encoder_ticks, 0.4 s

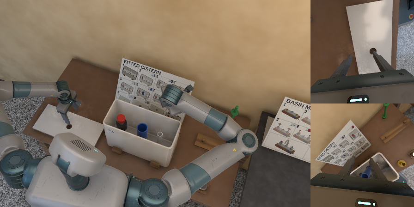R joints 77 48 -63 129 -109 102 132, 566 -225 364, 38 2 -92, -78 -52 -33, 57. L joints 79 49 -110 102 -104 64 -42, 558 311 68, 0 0 -100, -99 16 0, 85. Torso joints 758. Base. Camera -211 -263 1643, 52 7 -85, 20 -98 4
2922,2593,1326,3518,809,3211,3550,57,2946,2610,795,3207,861,2774,1571,85,758,0,0,2048

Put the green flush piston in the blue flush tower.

2915,2658,1353,3444,791,3198,3659,54,2945,2609,795,3206,860,2774,1571,85,759,0,0,2048
